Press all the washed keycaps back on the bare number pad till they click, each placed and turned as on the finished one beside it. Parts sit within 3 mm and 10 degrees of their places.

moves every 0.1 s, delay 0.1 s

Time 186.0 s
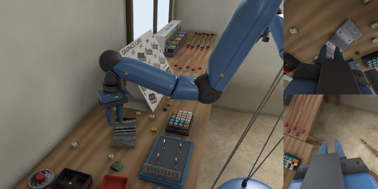C528 R649594583489582556598500519028e668589484 L474623431501600501587499549028e551583423

L445500477499491500500
L449505481500491500500
L455511486500491501500
L470517492500493501500
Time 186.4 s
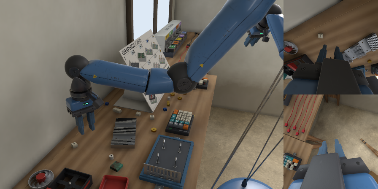C528 R649594583489582556598500519028e668589484 L451625420501600500579499562028e530572420

L485520496500495501500
L494516499500497501500
L498510500
L499505500
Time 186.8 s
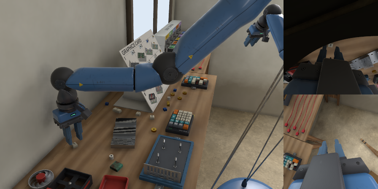C528 R649594583490582556598500519028e668589484 L442633418501600500573499568028e521564419

hold
hold
L500506500
L500511500
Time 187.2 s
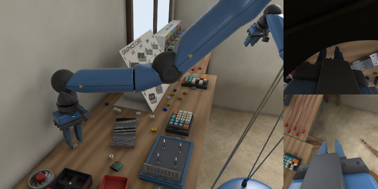C528 R649594583490582556598500519028e668589484 L442634418500600500573500568028e521564419

L500509500
L500506500
hold
hold
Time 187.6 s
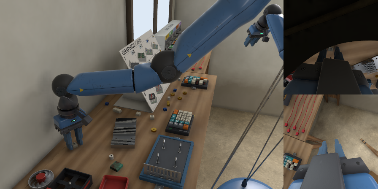C528 R649594583490582556598500519028e668589484 L442638418500600500573499568028e520563419

L500499500500500501485
hold
hold
hold
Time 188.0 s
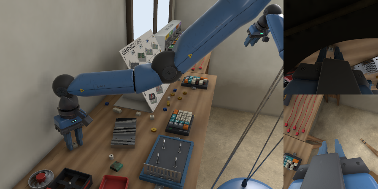C528 R649594583490582556598500519028e668589484 L442638418500600500573500568028e521564419

hold
hold
hold
L500500499500500500495
hold
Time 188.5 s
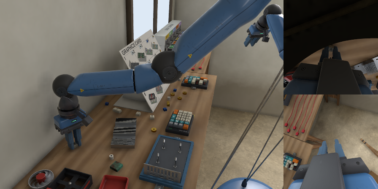C528 R649594583490582556598500519028e668589484 L442638418500600500574500568017e521564419

hold
hold
L501491500
L502482501
L507474504499499499500
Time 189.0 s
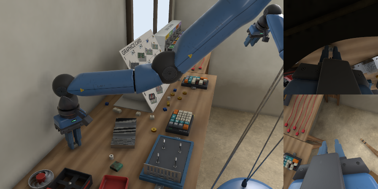C528 R649594583490582556598500519028e668589484 L442635418499600500573500568017e522565419

L515469508500498499500
L530475515500496500500
L543484522500496500500
L550493528500496499500
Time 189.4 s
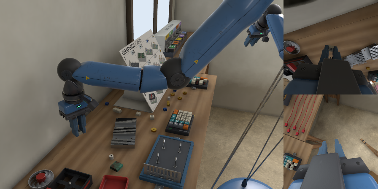C528 R649594583490582556598500519028e668589484 L452624423499600500571501571017e534575422

L553498532500495499500
L553500534500495499500
L552501536501496500500
L551501537501496502500
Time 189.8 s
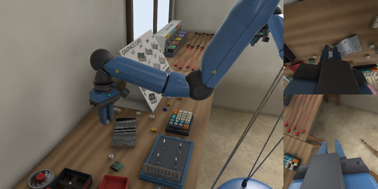C528 R649594583490583556598500519028e668589484 L474623437499600500566501576017e554584425

L550501538502495504500
L550501539502495502500
L550501539502495500500
L548501540502495499500
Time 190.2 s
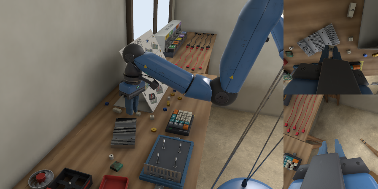C528 R649594583490582556598500519028e668589484 L496623454495600501560502580017e572588425

L547501541501496499500
L547501542501496499500
L547501543502495498500
L547500544502495498500
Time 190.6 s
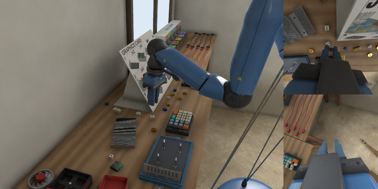C528 R649594583490582556598500519028e668589484 L517623472495600502554501584017e580589423

L546500545502496499500
L544501545502496499500
L544501546501495498500
L543500547501495498500
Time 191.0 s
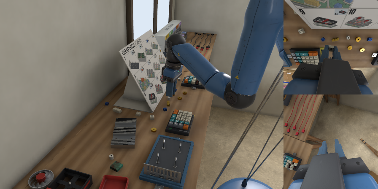C528 R649594583490582556598500519028e668589484 L537623492496600504548499588017e580589427

L542500548501496498500
L542500548499496498500
L541500548496495497500
L539500549497495498500
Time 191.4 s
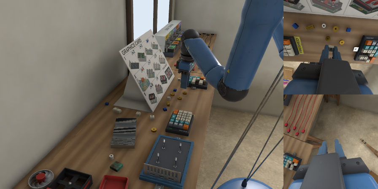C528 R649594583490582556598500519028e668589484 L555623513498600502542499591017e578587441

L537501550499495499500
L533502546501495499500
L526503539501496500500
L518507528501497500500
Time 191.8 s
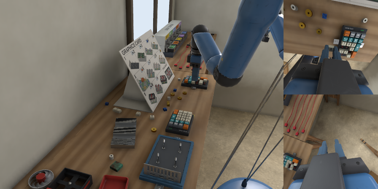C528 R649594583490583556598500519028e668589484 L570624533500600499535501594017e580581457

L511509517501498500500
L505509508
L501506503500499499500
L500503501
